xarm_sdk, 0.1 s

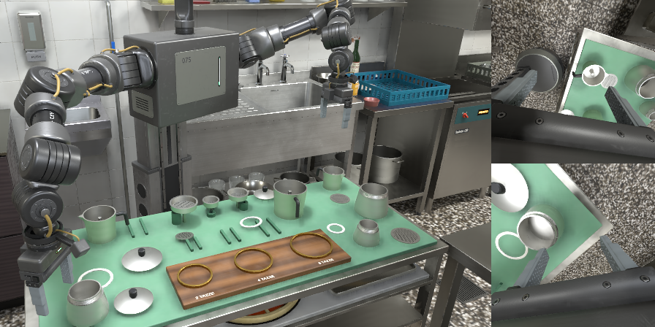R 487 -695 119, 0 0 -100, 57 -82 -1, 83. L 440 339 236, 0 0 -100, 95 -31 0, 110. Base. Camera 1228 -940 727, -62 66 -41, 72 69 3
right.set_servo_cartesian([486.6, -694.8, 118.8, -179.7, 0.0, 34.9])
right.set_gripper_position(641)
left.set_servo_cartesian([440.4, 339.4, 236.1, -179.8, 0.3, 71.7])
left.set_gripper_position(850)
base.move(0.0, 0.0, 0.0)

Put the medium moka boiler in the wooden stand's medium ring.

right.set_servo_cartesian([485.8, -690.5, 118.5, -180.1, -0.3, 33.4])
left.set_servo_cartesian([440.4, 339.3, 236.1, -179.8, 0.4, 71.7])
